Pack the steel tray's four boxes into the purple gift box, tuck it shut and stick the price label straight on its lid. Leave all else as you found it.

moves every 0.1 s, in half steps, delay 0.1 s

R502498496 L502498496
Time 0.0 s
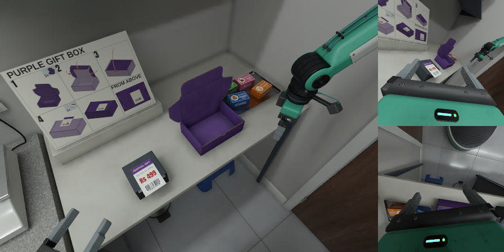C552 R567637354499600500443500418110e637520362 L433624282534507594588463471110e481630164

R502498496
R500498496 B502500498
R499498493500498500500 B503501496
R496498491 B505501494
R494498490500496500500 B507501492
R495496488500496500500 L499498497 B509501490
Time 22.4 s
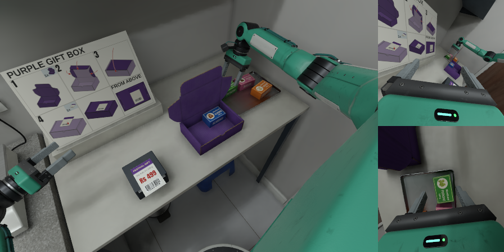C552 R536659441475595481441500581076e585597364 L400624328553507584580463453110e421630203

R499496498
hold
R499500498500500500494
R497518497
R495534496500500500492
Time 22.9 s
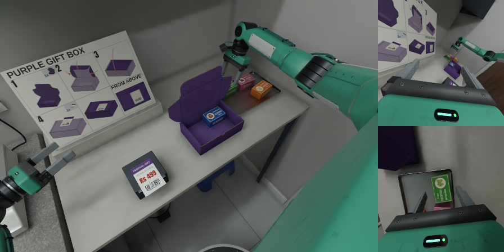C552 R535660441475595482441500581076e584597364 L400624328553507584580463453110e421630203

R497540495
R497538495
R499534496
R499528498
R501516496
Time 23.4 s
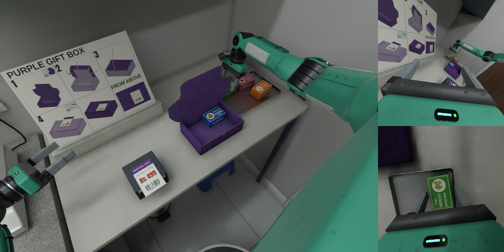C552 R535671441475595482441500581068e579599364 L400624328553507584580463453110e421630203

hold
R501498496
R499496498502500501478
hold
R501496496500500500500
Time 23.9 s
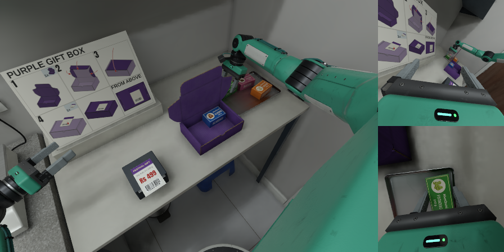C552 R535672441475595482441500581055e578599364 L400624328553507584580463452110e421630203

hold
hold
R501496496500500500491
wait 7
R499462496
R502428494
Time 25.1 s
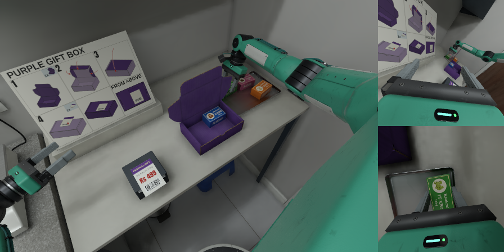C552 R535670441475595482441500581054e579599364 L400624328553507584580463453110e421630203

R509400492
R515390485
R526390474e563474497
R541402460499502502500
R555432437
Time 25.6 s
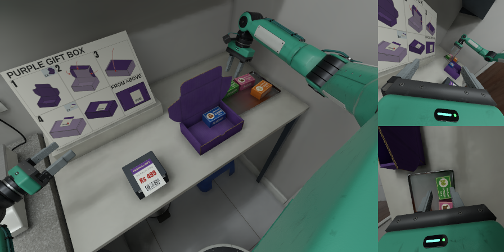C552 R540644436475595483442499581046e597594362 L400624328553507584580463452110e421630203

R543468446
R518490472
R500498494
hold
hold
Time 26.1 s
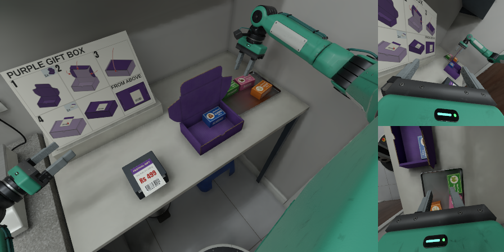C552 R545640430475595482442500581046e606593359 L400624328553507584580463453110e421630204

hold
R501500498500500500510
R490518507
R479542521500500500520
R468562532
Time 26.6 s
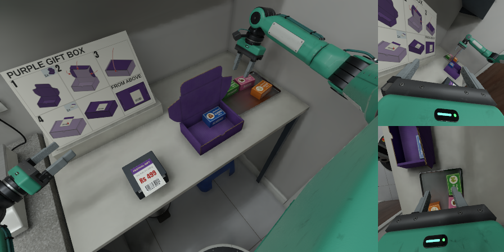C552 R543644432474595482442500581069e602595360 L400623328553507584580463453110e421630203

R466572538501500498507
R469564535
R479544523
R489522509
R498506501
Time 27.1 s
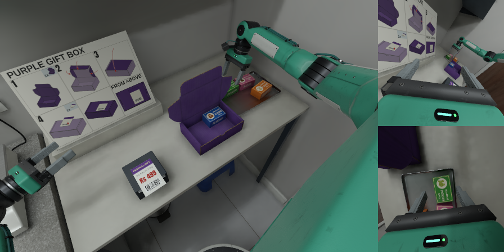C552 R537659440475595481442501581076e586597364 L400624328553507584580463453110e421630203

R501498498502502501500
hold
hold
hold
hold
R499516498500500500494
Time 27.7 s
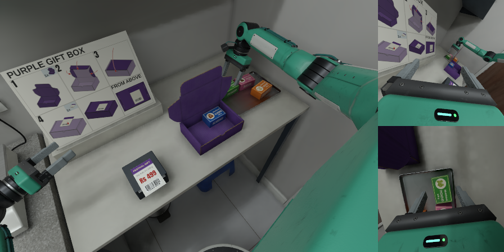C552 R537659440475595482442500582076e586597364 L400624328553507584580463453110e421630203

R499534498500500500492
R499544498
R498538499
R499534498
R499528496
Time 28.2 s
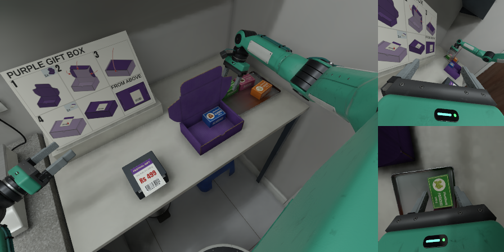C552 R536669441475595482442500582068e581599364 L400624328553507584580463453110e421630203

R501516496
R501504496
hold
R501496496502500501478
hold
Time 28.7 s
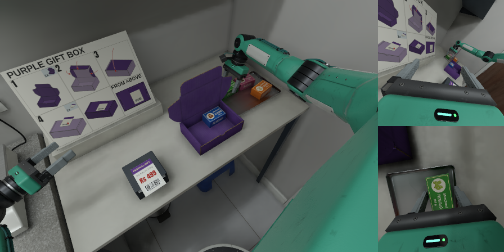C552 R537671441475595482442500582058e580600363 L400624328553507584580463453110e421630203

hold
hold
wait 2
R499468496
R500436492
R512412480502498501500
